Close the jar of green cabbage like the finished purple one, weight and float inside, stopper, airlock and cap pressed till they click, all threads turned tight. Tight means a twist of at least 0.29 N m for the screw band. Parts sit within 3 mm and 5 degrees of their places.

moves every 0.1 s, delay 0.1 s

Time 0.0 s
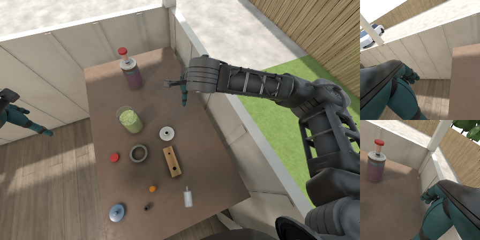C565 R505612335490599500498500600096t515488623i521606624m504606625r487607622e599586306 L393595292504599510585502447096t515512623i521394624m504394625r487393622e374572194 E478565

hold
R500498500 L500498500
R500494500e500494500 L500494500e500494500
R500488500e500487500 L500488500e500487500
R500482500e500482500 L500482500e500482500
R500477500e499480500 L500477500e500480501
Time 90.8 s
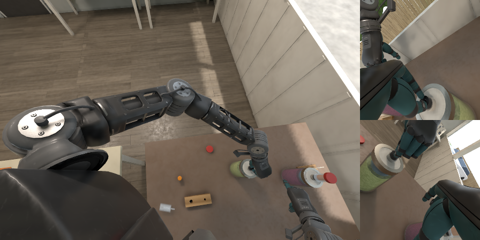C569 R620677226534594500502499600072t515488623i515606623m507543574r490541566e571602124 L587680256515599506455501589000t514464624i516444624m506456571r490460562e493602309 E552569

Lt504477491i504520491m500500497r500500497
Lt503479492i503519492m500500497r500499497
Lt503481493i503516493m500500497r500499497
Lt503483494i503515494m500500497
Lt502484495i502514495m500500497r500499498
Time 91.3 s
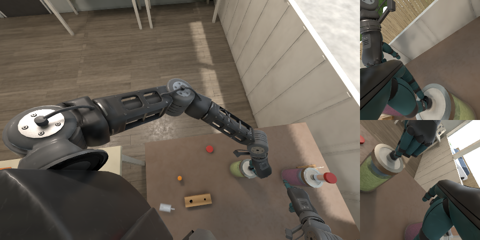C569 R620677226534594500502499600072t515488623i515606623m507543574r490541566e571602124 L587680256515599506455502589000t514464624i516444624m506456566r490459557e493603309 E552569

Lt502485495i502513495
Lt502486495m500499498r500499499
Lt502487496i502512496r500499500
Li502511496
Li502512496
hold
Li502511496
hold
Lt502489497i502509497
hold
Lt502490497
Li501508497
Lt502491497
hold
Lt502488496i502511496
Lt503484494i503515494
Lt503482493i503517493
Lt503481493
Li503518493
hold
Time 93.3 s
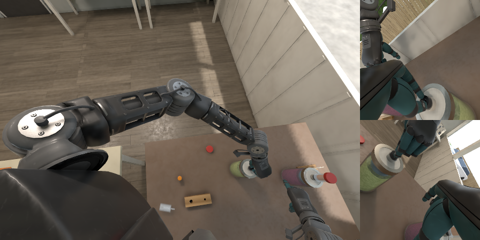C569 R620677226534594500502499600072t515488623i515606623m507543574r490541566e571602124 L587679256515599506455502589000t514464624i516444625m506455563r490457556e493602309 E552569

hold
Lt503483494i503516494
Li503515494
Lt502485495i502513495
L494512502t502486495i502512495
L495508502t502487496i502511496
L495501501i502511496
L495492500t502486495i502513495e502490506
L491486496501501500500
L485484491501503499500t501492497i501508497
L473495486501505499500t501498499i500502499m500500501r500500501
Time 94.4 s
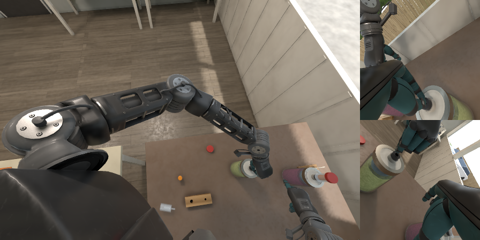C569 R623677224534594500502499600072t515488623i515606623m507543574r490541566e574602122 L589676253514599507456500590000t515458622i517448623m506455563r490457556e498600311 E552569

L460506481501506499500t500512502i499489502m500500504r500502504
L451515478500508498500t500525502i498475502m500501509r500502508
L447519476500509498500t500527502i499473502m500501509r500500507e482505514
L445520476501509498500r500501505e484506511
L445520476501509497500m500500503r500501503e483510509
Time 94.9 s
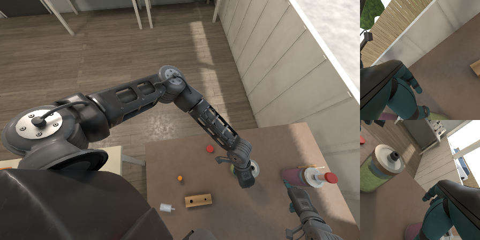C569 R623677224534594500502499600072t515488623i515606623m507543574r490541566e574602122 L567680243519598506468500595024t515480624i515425625m507456571r490459563e490600319 E552569

L444521475500509498500e481515506
L444521475500509498500e480519503
L445521475500509498500e479522501
L444521476501508498500e477524499
L444520476501508497500
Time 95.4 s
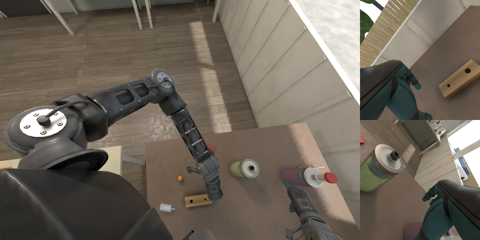C569 R623678224534594500502499600072t515488623i515606623m507543574r490541566e574603122 L537691230524597504484500599036t515488624i516419625m507456574r490460566e480609322 E552569

L445520475500509497500
L445521476500509498500
L445521476500509497500
L445521476500509497500
L445520476500509498500
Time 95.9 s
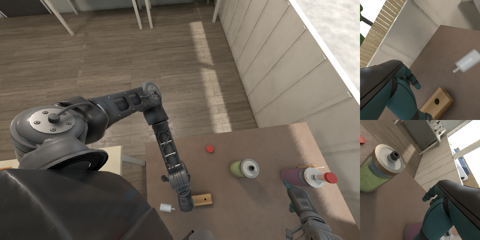C569 R623677224534594500502499600072t515488623i515606623m507543574r490541566e574603122 L504703215530595499502500600036t515488624i516419625m507456574r490460566e462625317 E552569

L450518478500508498500
L455517480500507498500
L465513485500505498500
L477509490500504499500
L489505495
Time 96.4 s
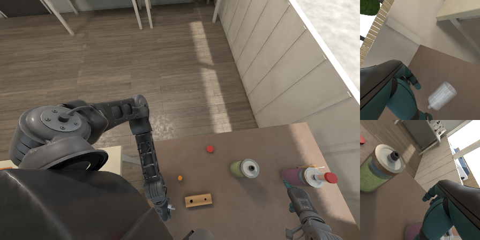C569 R623678224534594500502499600072t515488623i515606623m507543574r490541566e574603122 L482711205534594496514500599036t515488624i516419625m507456574r490460566e452632312 E552569

L497502498
L499500500
hold
L500500500
hold
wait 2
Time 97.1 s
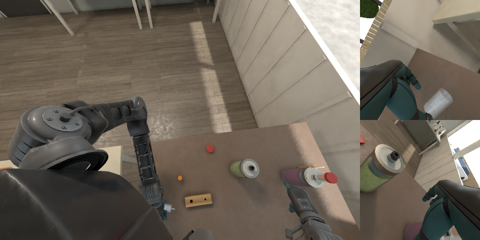C569 R623678224534594500502499600072t515488623i515606623m507543574r490541566e574603122 L479712204533594495516500599036t515488624i516419625m507456574r490460566e450633311 E552569

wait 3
L500504500
L500508500
L499513500499499500500
L499517500
L499519500
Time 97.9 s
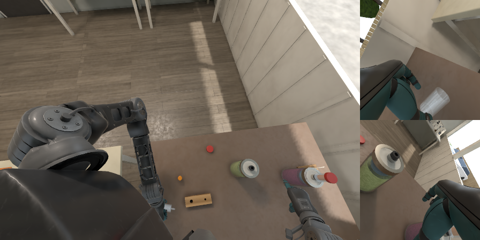C569 R623678224534594500502499600072t515488623i515606623m507543574r490541566e574603122 L479716204533594494515501599036t515488624i516419625m507456574r490460566e450634310 E552569

L500519500
L500516500500499500500
L500512500
L500508500
L500505500
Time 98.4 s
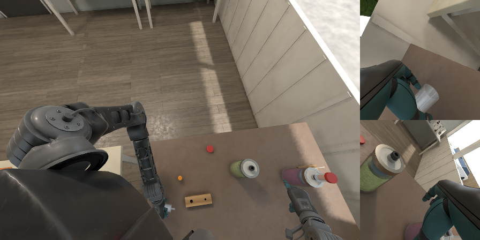C569 R623678224534594500502499600072t515488623i515606623m507543574r490541566e574603122 L479725204534594495514500599036t515488624i516419625m507456574r490460566e449636307 E552569

L500502500
L500501500
Lt500494500i499505500
hold
Lt500495500i500505500
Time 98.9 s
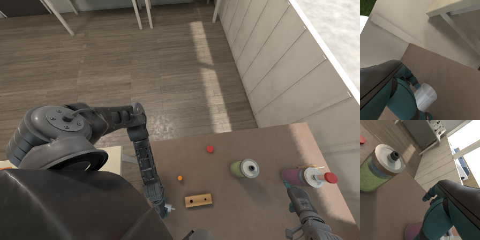C569 R623678224534594500502499600072t515488623i515606623m507543574r490541566e574603122 L479726204534594495514501599031t515485624i515421625m507456574r490460566e449637306 E552569

Lt500496500i500505500
Lt500496500i500506500
Lt500496500i500505500
Lt500496500i500506500
Lt500499500i500502500
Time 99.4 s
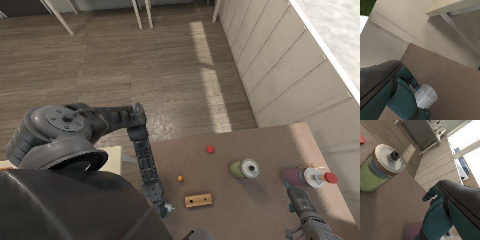C569 R623678224534594500502499600072t515488623i515606623m507543574r490541566e574603122 L479726204534594495514501599022t515480625i515428626m507456574r490460566e449637306 E552569

Lt500490498i501511498m500500499r500500498
Lt501479495i503520494m500500497r500500497
Lt502473492i504526491r500500497
Lm500500497r500500497
Lt503472491i504526491m500500497r500500497
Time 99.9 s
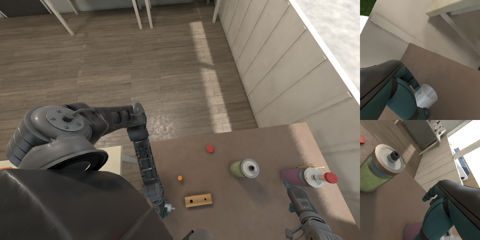C569 R623678224534594500502499600072t515488623i515606623m507543574r490541566e574603122 L479726204534594495514501599019t515478624i515431625m507456571r490460563e449637306 E552569

Lm500500497r500500497
Lm500500497r500500497
hold
Lm500500497r500499497
hold
Lm500500497
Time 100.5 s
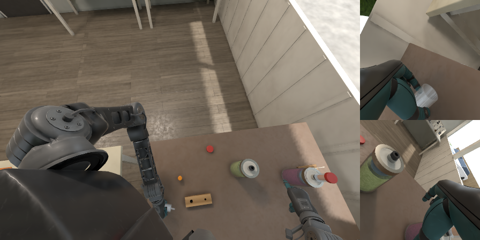C569 R623678224534594500502499600072t515488623i515606623m507543574r490541566e574603122 L479726204534594495514501599019t515477624i517431625m507456566r490459557e449637306 E552569

Lm500499498r500499499
hold
L500496500
L501491501
L506484503500498502500
L513478505500494505500
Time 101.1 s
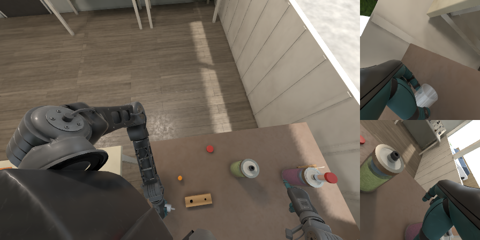C569 R623678224534594500502499600072t515488623i515606623m507543574r490541566e574603122 L479724204534594495514501599019t515477624i517431625m507455563r490458556e449636307 E552569

L525474510500489509500
L534472514499485513500
L542472518499482516500
L547473520498480518500t504473492m500500499r500499500
L549474521496478519500
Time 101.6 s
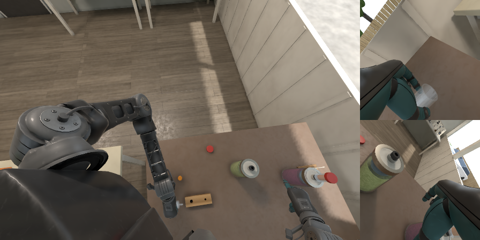C569 R623678224534594500502499600072t515488623i515606623m507543574r490541566e574603122 L492711210516599500492502600019t515477624i517431625m507455563r490458556e456630313 E552569

L549474522495478518500e523481512
L549474523493478518500
L549475524492478517500
L548475524491479516500
R500500500 L547475523489479516500
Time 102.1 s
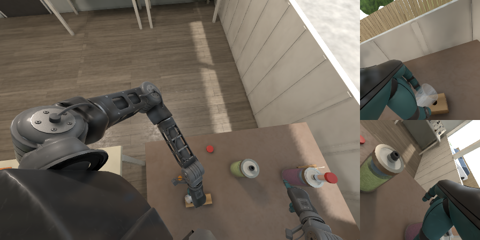C569 R623677224534594500502499600072t515488623i515606623m507543574r490541566e574603122 L520695223481597486448502585019t517477624i517431625m507455562r490457556e469619320 E552569

L548475524488478515500
L547475524487478514500
L546476524486478512500
L546477524485478511500
L545477525484478510500e502502497
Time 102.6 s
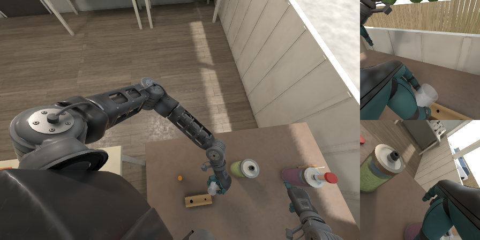C569 R623677224534594500502499600072t515488623i515606623m507543574r490541566e574603122 L546681235469583454418501557019t517477624i517431625m507455562r490457556e470618320 E552569

L545478525483478509500e502503496
L545479525482478507500e502506493
L545481524482478505500e502509490
L546481524482478503500e503510488
L544482524482478502500e503511486
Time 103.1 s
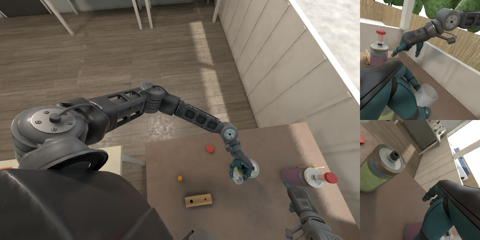C569 R623678224534594500502499600072t515488623i515606623m507543574r490541566e574603122 L571669247485558420402501519019t517477624i517431625m507455562r490457556e472621316 E552569

L539484521483480501500e504511486
L533487517486483500500
L524491512490488500500
L516494507493492500500
L508497503
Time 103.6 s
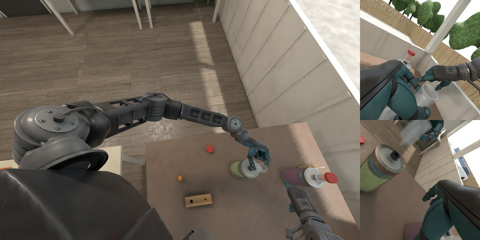C569 R623677224534594500502500600072t515488623i515606623m507543574r490541566e574603122 L589661255509537407400501491019t517477624i517431625m507455562r490457556e474625310 E552569

L502499500
hold
hold
hold
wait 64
L500502500
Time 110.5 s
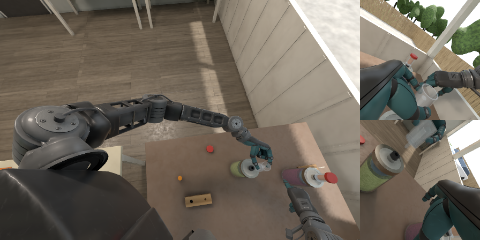C569 R623677224534594500502499600072t515488623i515606623m507543574r490541566e574603122 L591660256512534407401500487019t517477624i517431625m507455562r490457556e474626309 E552569

L500505500
L499508499
L499511499501500501500
L500513499
L500514499501500500500
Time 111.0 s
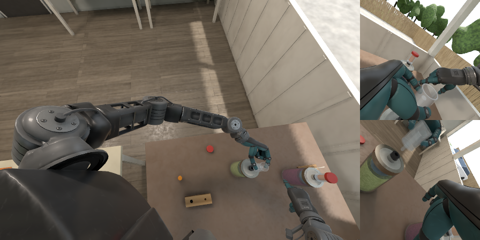C569 R623677224534594500502499600072t515488623i515606623m507543574r490541566e574603122 L591664256512535407401500487019t517477624i517431625m507455562r490457556e475627307 E552569

L500513499
L499511499
L500508500
L500506500
L500505500
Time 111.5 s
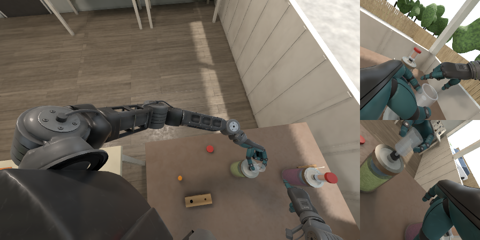C569 R623677224534594500502499600072t515488623i515606623m507543574r490541566e574603122 L591670255512535407401500487019t517477624i517431625m507455562r490457556e475629304 E552569

L500503500t503472491
hold
hold
hold
L500501500t503471490i502528490
L500503500
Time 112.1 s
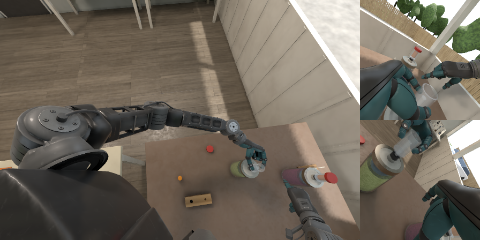C569 R623677224534594500502499600072t515488623i515606623m507543574r490541566e574603122 L591671255512535407401500487019t517477624i516431625m507455562r490457556e476629303 E552569

L499505500t503470490i505528490
L499506500i505529490
L499507500
L498508500501501499500
L498509500501501497500
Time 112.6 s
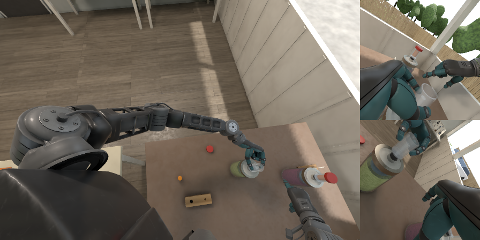C569 R623677224534594500502499600072t515488623i515606623m507543574r490541566e574603122 L591673256512535407401500487019t517477624i514431625m507455562r490457556e476630302 E552569

L497510500501501496500
L496512501501501497500
L496513501501502498500t498470490
L496512501501501499500
L495512501t494471490i505529489
